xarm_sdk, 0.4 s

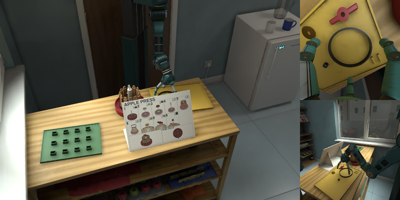R 340 -357 67, 0 0 -100, -91 41 0, 148, tips 0 -88 151, 75 43 151, -75 44 151. Base. Camera 965 -1781 1344, -36 67 -65, 88 47 -1
arm.set_servo_cartesian([339.9, -356.7, 66.5, -179.9, 0.0, -114.3])
arm.set_gripper_position(850)
arm.move_thumb(0.0, -87.7, 150.9)
arm.move_index(75.2, 43.4, 150.7)
arm.move_middle(-75.4, 43.5, 150.9)
base.move(0.0, 0.0, 0.0)

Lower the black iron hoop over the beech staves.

arm.set_servo_cartesian([340.7, -356.3, 32.3, -179.9, -0.1, -114.4])
arm.move_thumb(0.0, -87.8, 151.1)
arm.move_index(74.4, 43.1, 151.1)
arm.move_middle(-75.5, 43.7, 150.5)
